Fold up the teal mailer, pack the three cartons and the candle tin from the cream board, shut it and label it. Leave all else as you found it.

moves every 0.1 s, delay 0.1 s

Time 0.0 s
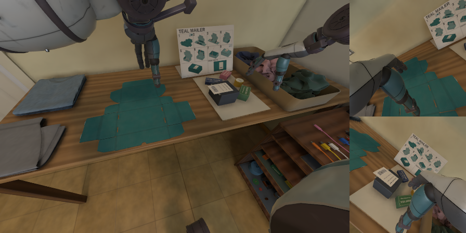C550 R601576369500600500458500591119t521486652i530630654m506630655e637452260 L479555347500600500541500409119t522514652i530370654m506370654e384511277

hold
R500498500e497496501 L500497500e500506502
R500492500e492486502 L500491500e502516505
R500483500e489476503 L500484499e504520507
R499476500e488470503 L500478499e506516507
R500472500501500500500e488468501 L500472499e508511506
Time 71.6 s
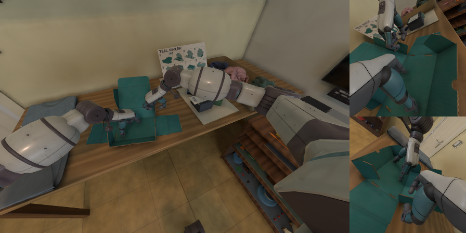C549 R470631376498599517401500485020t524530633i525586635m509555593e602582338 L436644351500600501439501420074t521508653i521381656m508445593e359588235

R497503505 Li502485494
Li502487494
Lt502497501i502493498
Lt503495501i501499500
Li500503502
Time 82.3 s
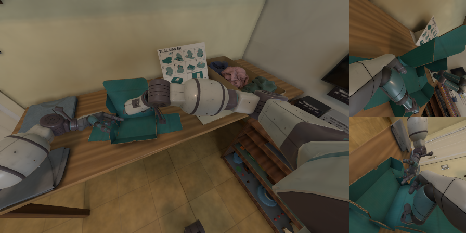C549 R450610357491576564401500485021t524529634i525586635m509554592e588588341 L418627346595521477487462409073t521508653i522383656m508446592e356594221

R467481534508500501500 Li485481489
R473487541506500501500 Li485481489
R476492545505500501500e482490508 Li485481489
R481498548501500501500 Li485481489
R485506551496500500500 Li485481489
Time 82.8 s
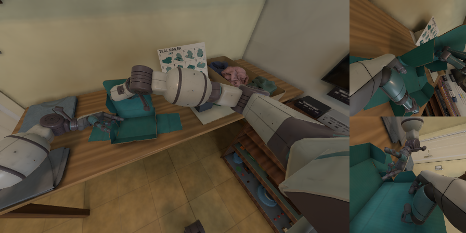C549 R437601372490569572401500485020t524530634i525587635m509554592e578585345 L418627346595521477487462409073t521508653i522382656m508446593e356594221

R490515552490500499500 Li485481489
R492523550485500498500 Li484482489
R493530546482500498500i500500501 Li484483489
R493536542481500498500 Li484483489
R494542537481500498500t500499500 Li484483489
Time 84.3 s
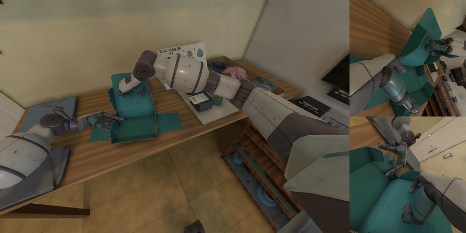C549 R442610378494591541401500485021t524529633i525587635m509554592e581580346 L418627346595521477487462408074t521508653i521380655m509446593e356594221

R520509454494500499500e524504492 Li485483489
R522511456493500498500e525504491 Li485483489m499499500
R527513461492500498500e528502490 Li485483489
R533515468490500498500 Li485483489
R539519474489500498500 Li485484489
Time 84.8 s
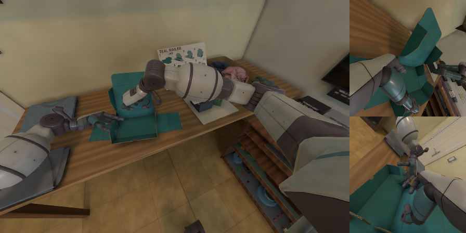C549 R453613356495594533401500485020t524529633i525586635m509554592e591581343 L418627346595521477487462408075t521508653i521379655m508446593e356594221

R543519479487500498500 Li485484489
R544521480487500498500 Li485484489m500499501
R536518484489500498500 Li485484489
R519511492 Li485484489m501499501
R505505500 Li485484490
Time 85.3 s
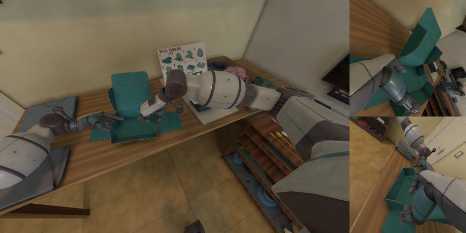C549 R473621343497599516401500485020t524529633i525586635m509554592e611581333 L418627346595521478487462408075t521508653i521379655m508446593e356594221

Li485485490
Li486485490
Li486485490
Li486485490
R497504504 Li486485490
Li486485490
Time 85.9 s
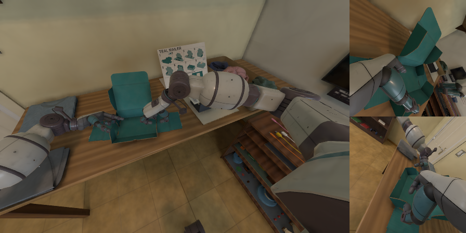C549 R475621342498599514401500485020t524529633i525586635m509554592e613580333 L418627346595521477487462408075t521508653i521378655m509445593e356594221

R497504504 Li486485490
Li486485490
Li486485490
Li486485490m499500500
R498504503 Li486485490
R499511506 Li486485490
R500520508499499500500 Li486485490
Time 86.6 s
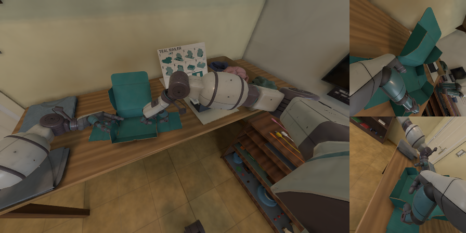C549 R475622342498599514401500485020t524529633i525586635m509554592e613580333 L418627346595521477487462408075t521508653i521378655m508446593e356594221

R501526510 Li486485490
R500526510500499500500t500501500i500498500e502504497 Li486485490m500500501
R498518508500499500500t500505500i501495500 Li486485490
R496509505 Li486485490
Rt500504500 Li486485490m501499500
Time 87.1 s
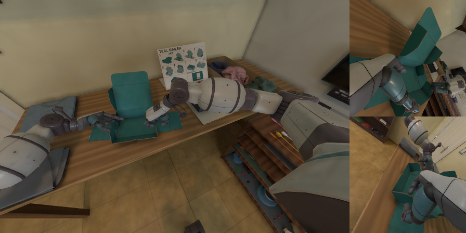C549 R475631345497599514401500483015t524533633i526582635m509554592e613583331 L418627346595521478487462408075t521508653i521378655m508446593e356594221

Rt500502500 Li486485490
R498503503i500499500 Li486485490
Rt500500499i500496499 Li486485490
Rt500499500i500499500 Li486485490
Rt500502500i500497500 Li487484490
Rt500504500i500496500 Li487484490
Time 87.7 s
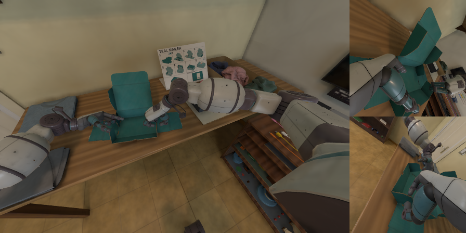C549 R475631345497599514401500483012t524535633i526579635m509554592e613583331 L418627346595521478487462408075t521508653i521378655m509446593e356594221

Rt500505500i500495500 Li487484490m499500501
Ri501495500 Li487485490
Rt500503500i501496500 Li486485490
Rt500503500i501495500 Li486485490
Rt500503500i500496500 Li486485490
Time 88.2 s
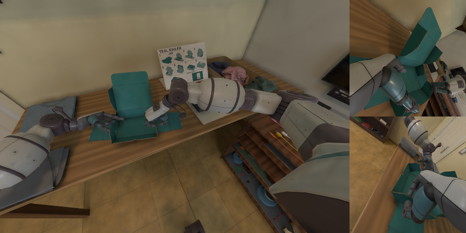C549 R475631345497599514401500483004t524540633i527573635m509554592e613583331 L418627346595521478487462408075t521508653i522378655m508446593e356594221

Rt500504500i500496500 Li486485490
Rt500504500i500496500 Li486485490
Rt500504500i501496500 Li486485490
Rt500504500i500497500 Li486485490m500499500
Rt500501499i500499499 Li486485490
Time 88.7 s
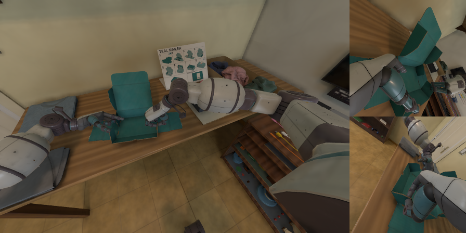C549 R475631345497599514401500483000t524546634i528567636m509554592e613583331 L418627346595521478487462408075t521508653i521378655m508446593e356594221

Rt501506496i501494496m500500498 Li486485490
Rt502512493i503489493m500499496 Li486485490
Rt502514492i503487492 Li486485490
Rt501514493i501486492m500500496 Li486485490
R498505509501500499500m500500496 Li486485490
R495508521504500500500i502486492m500500496 Li486485490
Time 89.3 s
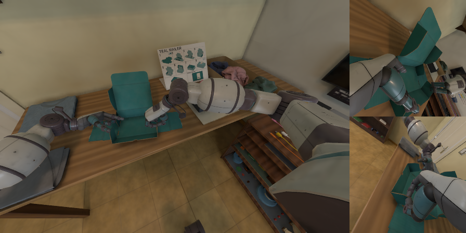C549 R475631344497599514401499484000t525547632i529566635m509554588e613583331 L418627346595521477487462408075t521508653i521378655m508445593e356594221

R493514530507500500500m500500496 Li486485490m501500501
R493520534508499500500 Li486485490
R493523530507499500500m500500496 Li486485490
R494522523506500500500 Li486485490
R496518515504500500500 L497519499490499497500i486485490
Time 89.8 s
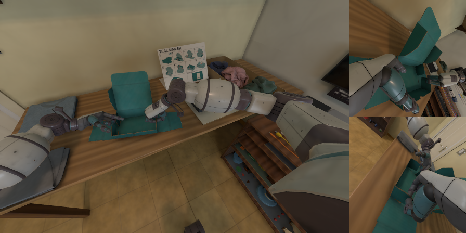C549 R472635356496597524401500483000t524547633i528566635m509554582e610585332 L418627346595521477486462408075t521508653i521378655m509446593e356594221

R497512509t502513493m500501498 L496511500495499498500i486485490
L495508501500498498500i487485490m499500500e499501495
L495510501506498499500i488486491
L495513499510498500500i491488492
L498514498512499501500i492490493
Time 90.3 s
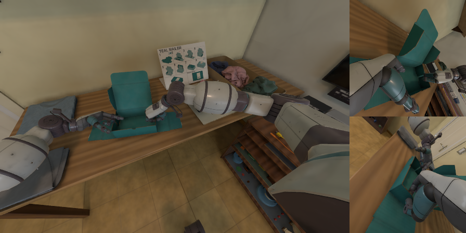C549 R472639359496596527401500483000t524547633i528566635m509555579e610586331 L418628345595525481488473405078t521508653i517372653m508446593e357596216

L499514501511497501500i493491493m500499501
L501512505507494501500i494492494
L503510508504491501500i494492494m500498501
L504510510502489500500i495492494
L504511509501491500500i496492495
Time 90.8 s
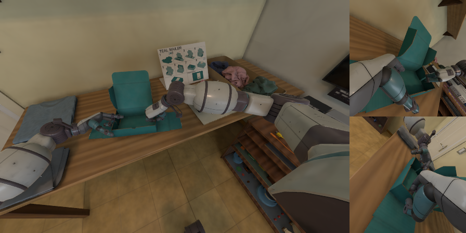C549 R472639359496596527401500484000t524547633i528566635m509555579e610586331 L419631346595531491494490401079t521507653i517370652m508447592e359600212

L502513506498494499500i497493495m501498502
L500515504496497498500i498492495
L500518503494499498500i498492495m501497503e501500504
L500519503i497491495e501500505
Li494491494m500498503
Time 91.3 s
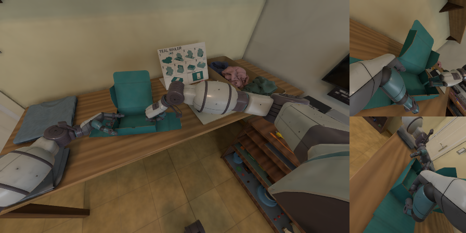C549 R471638360496596527401500484000t524547633i528566635m509555579e610587332 L420632349594533501503493400078t521507653i522371653m509445593e359602210

Li492489493
L499514502493500497500i491489493m500500501
Li490489493
Li490489492
Li489489492m499501500
L499512503489500496500i488489492m499501499
L499509503485500496500i488489492
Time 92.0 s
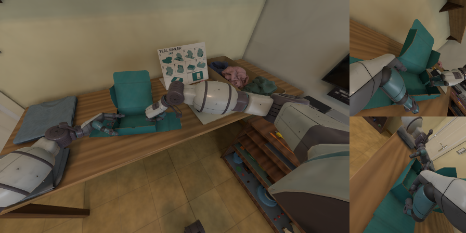C549 R471638360496596527401500484000t524547633i528566635m509555579e610587332 L420633349594533501504494400078t521507653i525372654m509445595e359601210

L498507504482500496500i487489492m500501498
L498507504481500496500i486489492
L498507504481500495500i486489492m500501499
Rt502511495i502489494m500501500 L497508503482500496500i486489491
Rt501504498i501495498 L497510503486500496500i487488491
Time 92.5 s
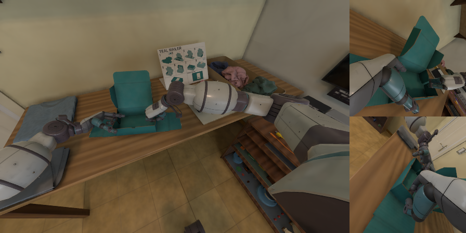C549 R471638360496596527401500484000t524547633i528566635m509555579e609587332 L420630350595531496503477403077t521507653i522374654m508446593e355595214

R500505501t500499500i501500500m500499500 Li487488491
R500504501i500501500m500499500 L497514501492500497500i488488491
Rt500499500 L497515501492500497500i488488491
R499503502t500499500i499501500 Li489488491
R498501503t500497500i500503500 Li489488491
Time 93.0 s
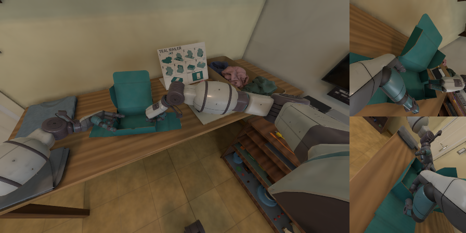C549 R472639359496596527401500484000t524545633i528567635m509555579e610587332 L420629350595531494503472404076t521507653i521375654m508446592e355594215

Rt500493501i499509500m500500503 Li489488491m500499501
R498501504500500500500t500490501i499512500m500500507 Li489488491
R498502510506501501500t500489500i498512500m500498509 Li489488492
R497501518512503502500t500489500i498511500m500499509 Li489488492
R496502522516504502500t500493500m500500507 Li489488492m500499501
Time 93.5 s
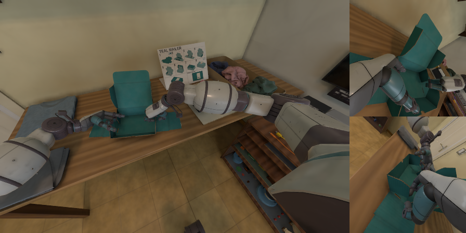C549 R472638361495595530401500484011t524535634i526579635m509554585e610586331 L420629350595531494503472404077t521507653i521374654m508446593e355594215

R496502523517504502500t500497500 L498515500i490488492
R497503517512503501500 Li490488492
Rt500501500 Li490488492m500499501
Li490489492
Rt500501500i500499500 Li490489492
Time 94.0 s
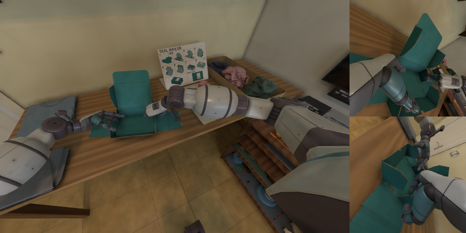C549 R471637369495587549401500489020t524529633i525586635m509554592e610589330 L420629350595531494503472404077t521507653i521373653m508446593e355593215

Rt500505500i501495500 Li490489492
R498502502500500500500 Li490489492m500499501
Ri501496500 Li490489492
Rt500502500i500498500 Li491489492
Li491489492m500498501
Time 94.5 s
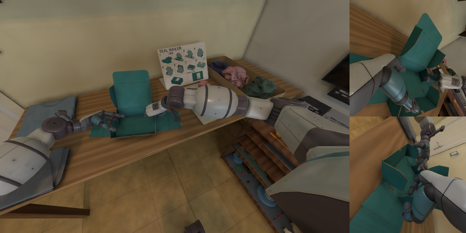C549 R471637369495587550401500489013t524534634i526582635m509554592e610590330 L420629350595531494503472404077t521507653i521373653m508446593e355593215

Rt500498499i500498499 Li491489492
Rt501503498i501495498m500500498 Li491489492
Rt500501500i500499500m500500501 Li491489492
Rt500503501i500497501 Li491489492
Rt499503501i500497502 Li491489492
Rt500504500i501496500 Li491489492m500499502
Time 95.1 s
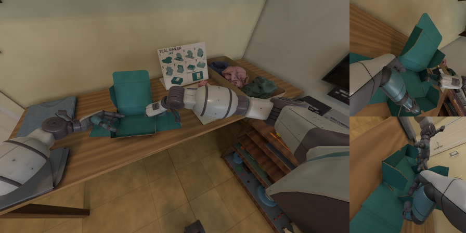C549 R471637369495587550401500489009t525536633i526578635m509554593e610590330 L420629350595531494503472404078t521507653i521373653m508445593e355593215

Ri501495500 Li491489492
Rt500504500i501495500 Li491489492
Ri499500500 Li491489492
Rt500504500 Li491489492
R500503503t500504500 Li491489493m501499501
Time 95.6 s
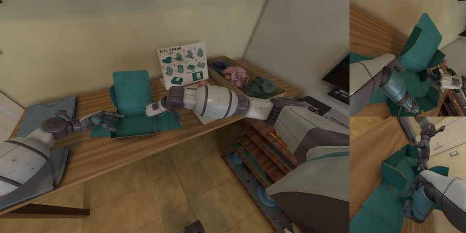C549 R470637369495587550401500489001t524542633i527573636m509554593e610590330 L420629350595531494503472404078t521507653i521373653m508446593e355593215

Rt500504500 Li492489493
Rt500504500 Li492489493
Rt500504500 Li492489493
Rt500504500 Li491489492
Rt500504500 Li491489492
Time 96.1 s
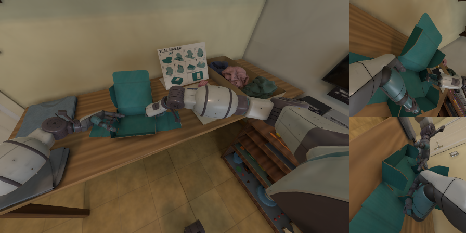C549 R471637369495587550401500489000t524548634i527575636m509554593e610590330 L420629350595531494503472404078t521507653i521373653m509445593e355593215

Rt500499499i500499499 Li491489492
Rt500503497i501495497m500500498 Li491489492m499499501
Rt501507495i502490495m500499496 Li491489492
Rt502512493i503486493 Li491489492
Rm500500496 Li490489492
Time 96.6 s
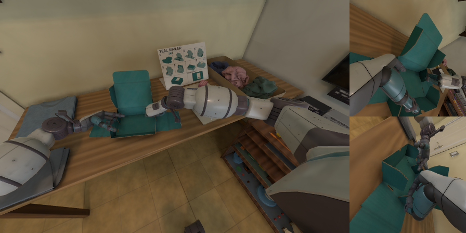C549 R471638369495587550401500489000t525553631i527572634m509553590e610590330 L420629350595531494503472404078t521507653i522373654m509445593e355593215

Rt501510495i502487493m500500496 Li490489492m500500501
Rm500500496 Li489489492
Rt501510495m500500496 Li489489492
Rm500500496 Li489489492
R500505503m500500496 Li489489492
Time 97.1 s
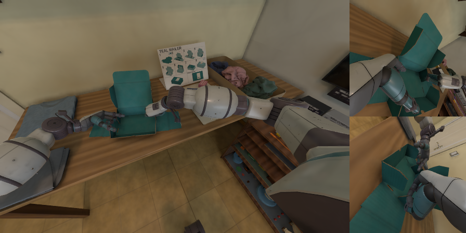C549 R470637369495587550401500489000t524553631i527572635m509553584e610590330 L420629350595531494503472404078t521507653i522373654m509446594e355594215

R500507503 L498513500i488489492
R500507503m500501497 L498507500i488490492m499500500
L497499500i488490492
R500507503 L494493502492501496500i489491493e497490505
Rm500502499 L491489504492503496500i493492494
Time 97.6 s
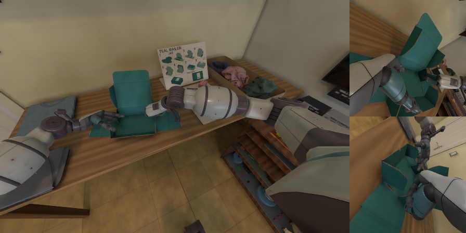C549 R470638369494587550401499489000t524553631i527572634m509554580e611590329 L420628349595530493502470405080t521507653i517369651m508446594e355593215

L488487509493507495500i494494495m501500499
L487490511493510495500i500503501
L491494509495508496500i503509504
Li504509504
hold
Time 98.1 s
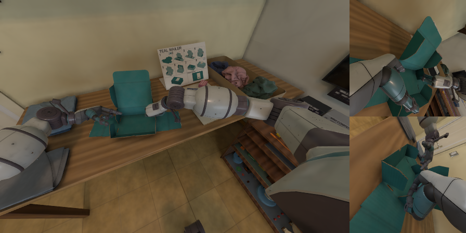C550 R470638369494587550401499489000t524553631i527572634m509556579e611590329 L415623352595522479489461409077t521507653i520375654m509446593e357590225

L499500500
hold
hold
hold
L501501500
hold
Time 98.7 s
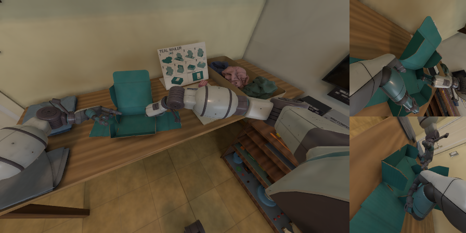C549 R470638369494587550401499489000t524553631i527572634m509556579e611590329 L415623352595522479489461409076t521507653i521376655m509446593e357590225

hold
hold
L500503507
L499505513
L500509513
L500513508
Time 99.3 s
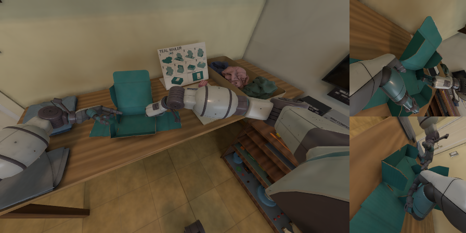C549 R470638369494587550401499489000t524553631i527572634m509556579e611590329 L415623354595522479489461409076t521507653i521376655m509446593e358591228

L501516504
L501516502
L501519501e503504502
L501522501
L500521501i496494498
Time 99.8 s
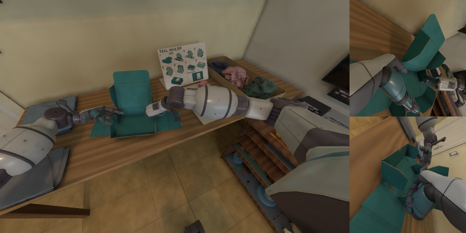C549 R470638370494586550401499489000t524553631i527572634m509556579e610590329 L416628356595523479489463408073t521507653i526381656m509446593e360594230

Li493492497m500500501
R500507502 Li491489496
L499516500i489488495
Li488488494
Rt501505498i501493497 L499516500492500498500i488487494m499499501
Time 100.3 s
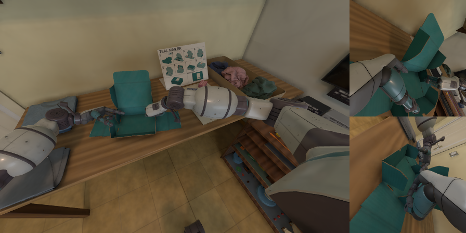C549 R470638370494586550401499489000t524553631i527572634m509556579e610590330 L416629357595525481490467406073t521508653i527382657m509446593e360594230

R500506502t500499500i500499500 Li487487493
Ri500501500 Li487487493
R501504503 Li486486492
Rt500499500i500501500 Li485484491m500499501
R500501503t500498500i500501500 Li484482490
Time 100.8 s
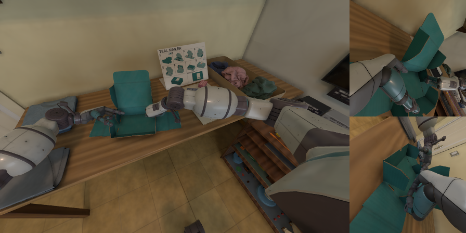C549 R471639370495587550401500489000t524552631i527574635m509556579e610590329 L416629357595525480489467406074t521508653i526381656m508446593e360594230

R499501502t500494500i499504499m500500501 Li485481489
Rt500487502i499509499m500499506 Li484482489m499499500
R498499504498500500500t500484503i498514499m500500507 Li484484489
R498497505494500499500t500485503i498511501m500500507 Li483485490
R499494501490500499500t500490502i499505501m499500507 Li482485489
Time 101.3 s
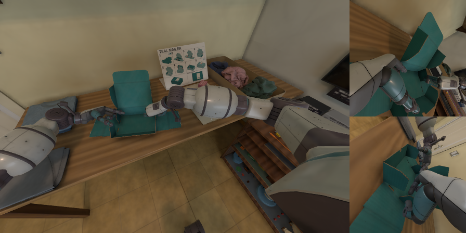C549 R471637370495588547401500489016t524535633i525588634m509556586e610589330 L416629357595526480489467406076t521508653i524378655m508445594e360594230

R500493491487500499500t500495500i500499501m499499506e499488507 Li482486489
R501492479485500498500m500499505 Li482486489
R502493468484500498500t500499499 Li482486489
R503493462484500498500 Li482486489m500500499
R504495460484500498500 Li481486489
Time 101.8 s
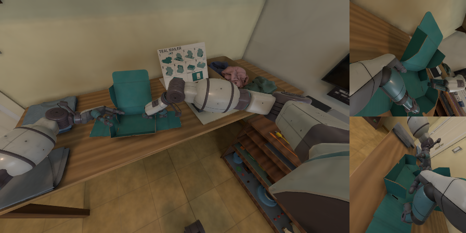C549 R472633359497596528401500489020t524530633i525587635m509554592e610585332 L416628357594526480489467406076t521508653i523378655m508445593e360594230

R502496469487500498500t500503500i500497500 Li481486489
R498500485492500499500t500505500i500495500 Li482486489m499501500
R496502498 Li482486489
Ri500496500 Li482486489
Ri500498500 Li482486489
